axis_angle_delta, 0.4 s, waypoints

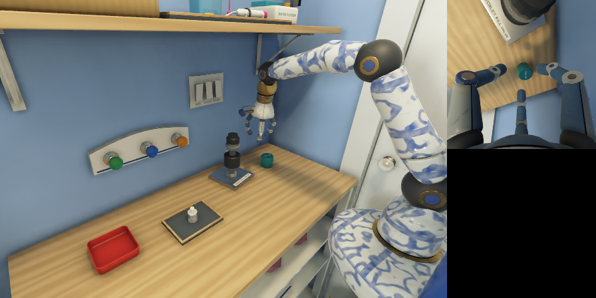R 589 107 180, 15 -5 -99, 79 -59 16, 58, tips 0 -37 146, 32 18 146, -32 18 146. Camera -77 687 552, 76 -47 -45, -52 -85 2

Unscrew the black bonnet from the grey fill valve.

position: -0.1 5.3 3.7; rotation: 0.15 0.22 -0.96 17.3; gripper: 6.3; thumb: 0.0 -0.2 0.1; index: 0.2 0.1 0.1; middle: -0.2 0.1 0.1
